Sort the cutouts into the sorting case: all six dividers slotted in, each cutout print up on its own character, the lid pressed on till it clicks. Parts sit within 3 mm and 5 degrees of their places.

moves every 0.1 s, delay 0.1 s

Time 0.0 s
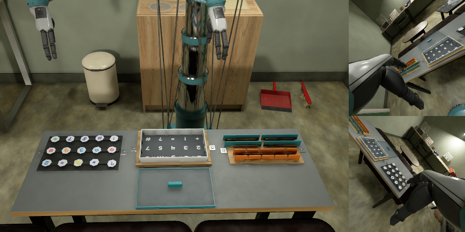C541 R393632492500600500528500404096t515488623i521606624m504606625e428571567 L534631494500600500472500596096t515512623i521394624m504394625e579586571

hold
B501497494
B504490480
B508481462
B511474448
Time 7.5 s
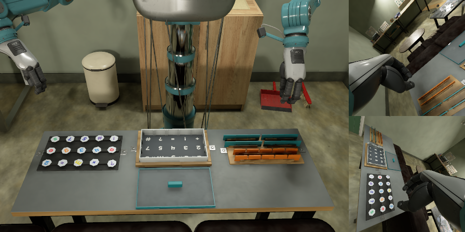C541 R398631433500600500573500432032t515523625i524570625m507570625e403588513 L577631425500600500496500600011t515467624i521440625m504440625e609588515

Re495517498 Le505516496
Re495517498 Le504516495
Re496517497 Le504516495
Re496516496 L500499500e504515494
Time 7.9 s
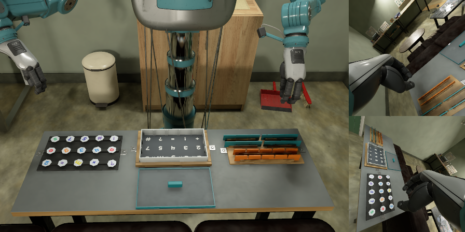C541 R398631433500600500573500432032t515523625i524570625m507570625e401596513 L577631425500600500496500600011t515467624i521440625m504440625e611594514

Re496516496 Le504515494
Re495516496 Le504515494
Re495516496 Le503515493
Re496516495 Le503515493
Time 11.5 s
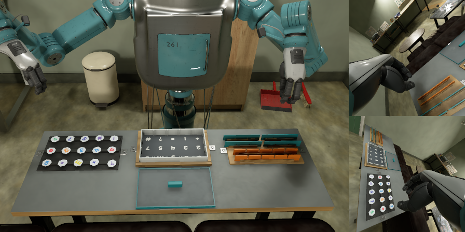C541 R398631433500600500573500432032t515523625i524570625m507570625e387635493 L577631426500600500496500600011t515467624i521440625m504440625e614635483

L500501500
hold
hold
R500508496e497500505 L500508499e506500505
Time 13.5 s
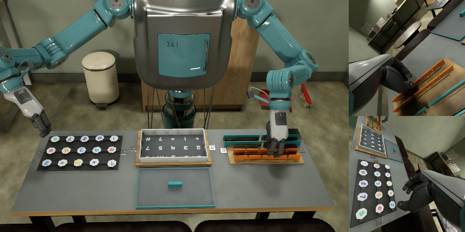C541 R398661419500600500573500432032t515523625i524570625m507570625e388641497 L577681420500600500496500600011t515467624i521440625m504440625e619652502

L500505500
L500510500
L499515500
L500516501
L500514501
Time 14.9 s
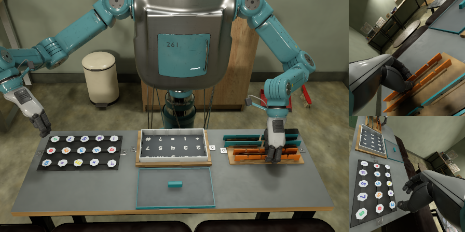C541 R398661419500600500573500432032t515523625i524570625m507570625e388641497 L577689421500600500496500600004t516462624i522444624m504442625e618655504

Lt501490497i499506498
Lt501488496i499506499m500502500
Lm500503500
Lm500504499
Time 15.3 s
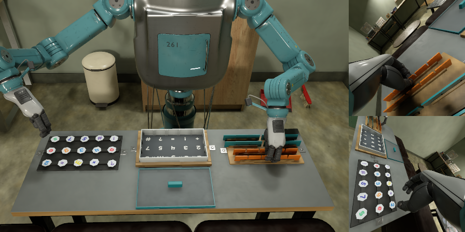C541 R398661419500600500573500432032t515523625i524570625m507570625e388641497 L577689421500600500496500600000t516458623i521445624m504444626e618655504

L500500500i499509496m501505498
Li500509496m501506497
hold
hold
L500494501
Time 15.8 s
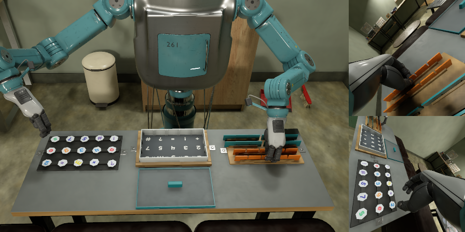C541 R398661419500600500573500432032t515523625i524570625m507570625e388641497 L577689421500600500496500600000t516458623i522446624m505445626e618655504

L500488501
L500490500
hold
hold
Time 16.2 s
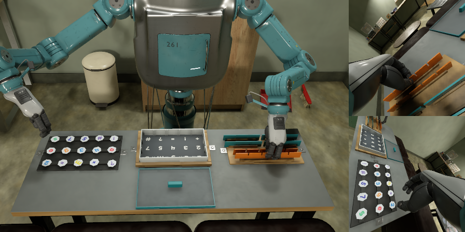C541 R398661420500600500573500432032t515523625i524570625m507570625e388641497 L577686421500600500496500600000t516459624i522446624m505446626e618654503

hold
L500489500
L498480500
L488476501
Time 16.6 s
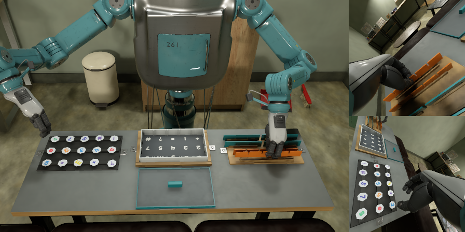C541 R398661419500600500573500432032t515523625i524570625m507570625e388641497 L577683421500600500496500600000t516459624i522446624m505446626e618654503

L474480503499501500500
L458488504
L448497505499500500500
L443501506
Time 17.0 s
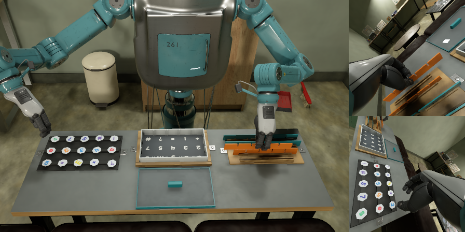C541 R398661420500600500573500432032t515523625i524570625m507570625e388641497 L564676422500600499497501600000t516459624i522446624m505446626e614654497

L443501506499500500500
L443502506499500500500
L443502505498500500500e460506482
L443502506e459504483
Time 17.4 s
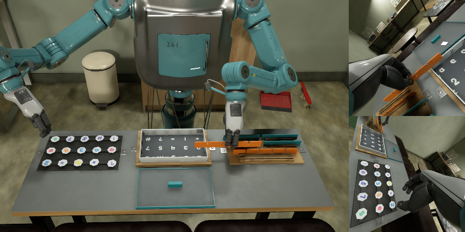C541 R398661419500600500573500432032t515523625i524570625m507570625e388641497 L541677424500600497496503600000t516459624i522446624m505446626e598659489

L444501506e457503485
L443502506499500501500e455502488
L444501505
L450502505499500500500
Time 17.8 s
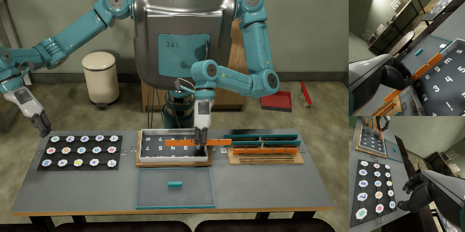C541 R398661419500600500573500432032t515523625i524570625m507570625e388641497 L517678427500600496496504600000t516459624i522446624m505446626e579660482

L458502505499500500500
L470504504
L481505502
L491504501499500501500
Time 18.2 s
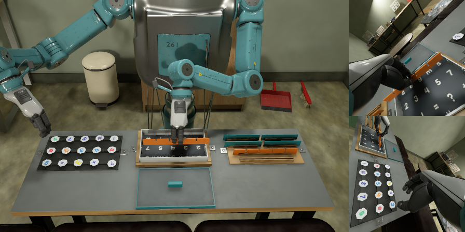C541 R398661419500600500573500432032t515523625i524570625m507570625e388641497 L501679428500600495496505600000t516459624i522446624m505446626e564660480

hold
hold
hold
hold
L500503500501500498500
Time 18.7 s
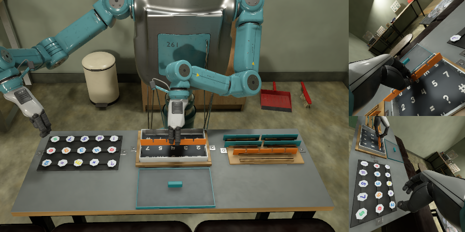C541 R398661419500600500573500432032t515523625i524570625m507570625e388641497 L500680428499600494496506600000t516459624i522446624m505446626e563660481

L500506500501500496500
L500506500
L500504500500500498500
L500504500
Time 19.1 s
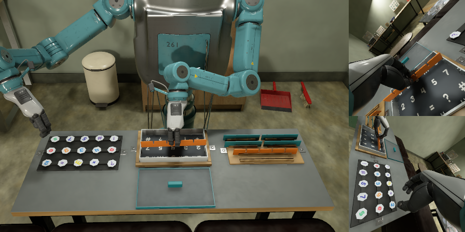C541 R398661419500600500573500432032t515523625i524570625m507570625e388641497 L500681428503600495496505600000t516459624i522446624m505446626e562660481

L499505500
L499504500
L499502500
L499503500500500502500
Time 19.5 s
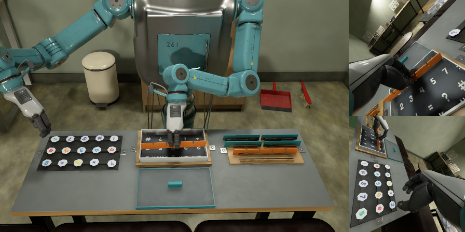C541 R398661419500600500573500432032t515523625i524570625m507570625e388641497 L499683428504600495496505600000t516459624i522446624m505446626e562660481

L500505500500500504500
hold
L501501500
L500500500
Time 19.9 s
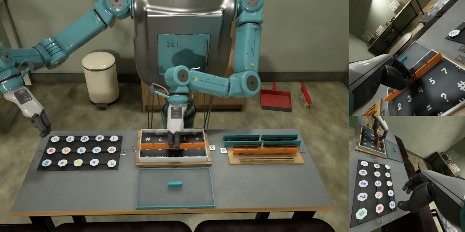C541 R398661419500600500573500432032t515523625i524570625m507570625e388641497 L499685428500600495496505600000t516459624i522446624m505446626e563661482

hold
hold
L500504500500500501500
L500508500
L500512500
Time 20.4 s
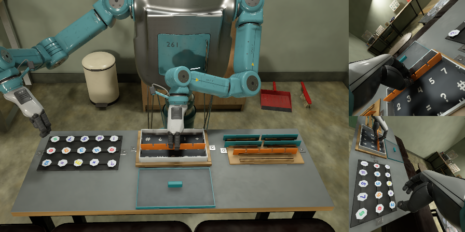C541 R398661419500600500573500432032t515523625i524570625m507570625e388641497 L499686428499600495496505600000t516459624i522446624m505446626e563662482

L500513500
L500509500
hold
hold
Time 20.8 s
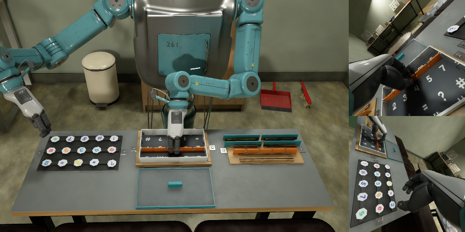C541 R398661420500600500573500432032t515523625i524570625m507570625e388641497 L499690428499600495496505600000t516459624i522446624m505446625e563663484

Lt499506500i500496500m500495500
Lt500505499i499496500
Li499495500m501495500
Lt499508500i499496500m500496500
Lt498505501i500496501
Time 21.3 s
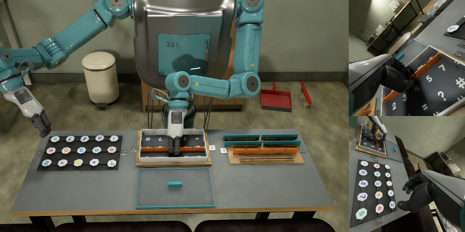C541 R398661419500600500573500432032t515523625i524570625m507570625e388641497 L499690428499600495496505600006t516463623i521443624m505441625e564663484

Lm499499500
Lt499500501i500499501
hold
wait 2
L500493500e502495495
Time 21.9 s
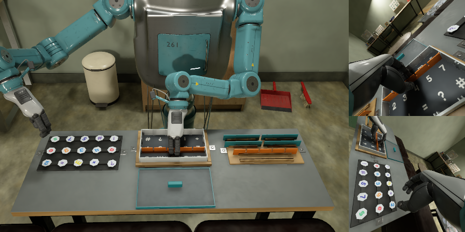C541 R398661419500600500573500432032t515523625i524570625m507570625e388641497 L499690428499600495496505600013t514467624i521439625m504439625e564663484

L501485500
L505478500
L512476500501501500500
L528482499
